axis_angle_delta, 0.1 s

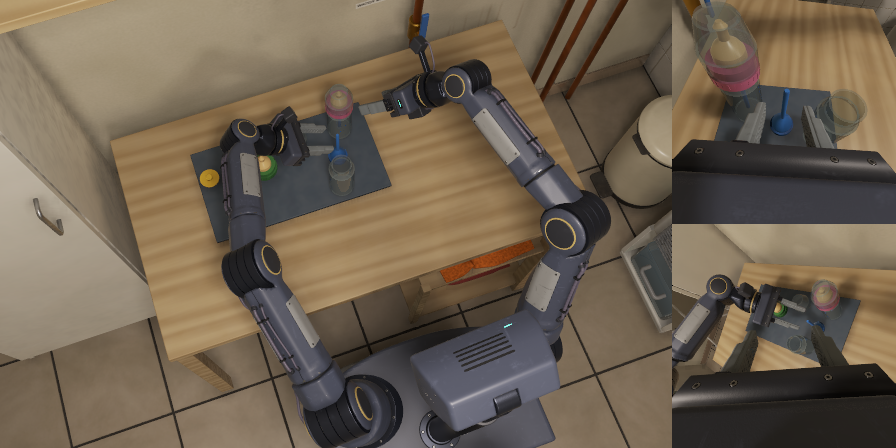R 598 -69 343, 41 58 -70, 41 -81 -43, 66. L 656 31 126, 0 -82 -57, -100 -1 0, 44. Base. Camera -54 226 1659, 31 -10 -95, -33 -95 -1

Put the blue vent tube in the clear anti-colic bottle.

right position: 0.0 0.0 0.0
left position: -0.1 -1.0 -0.7; rotation: 0.00 -0.66 -0.75 0.7
base: 0.0 0.0 0.0
